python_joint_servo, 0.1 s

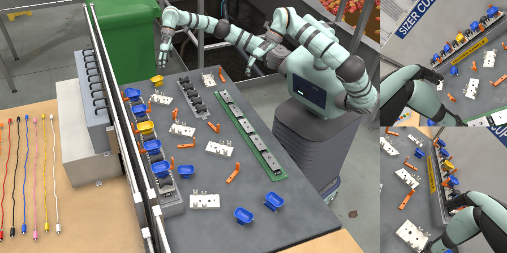R joints 111 90 -70 55 -95 101 113, 595 -492 1069, 0 0 -100, 86 51 0, 81, tips 13 -10 103, 18 89 104, 3 90 105. L joints 153 38 -76 80 142 -123 119, 464 -55 1194, 0 0 -100, -100 0 0, 81, tips 13 10 103, 18 -89 104, 3 -90 105. Torso joints 121. Base. Camera 1312 670 1904, -43 -59 -68, -80 60 -2
right.servo_j([1.937, 1.571, -1.222, 0.961, -1.653, 1.768, 1.973])
right.gripper.move(0.081)
right.move_thumb(0.013, -0.010, 0.103)
right.move_index(0.018, 0.089, 0.104)
right.move_middle(0.003, 0.090, 0.105)
left.servo_j([2.679, 0.657, -1.325, 1.394, 2.480, -2.145, 2.076])
left.gripper.move(0.081)
left.move_thumb(0.013, 0.010, 0.103)
left.move_index(0.018, -0.089, 0.104)
left.move_middle(0.003, -0.090, 0.105)
torso.move(0.121)
base.move(0.000, 0.000, 0.000)

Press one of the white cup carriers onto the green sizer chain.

pass
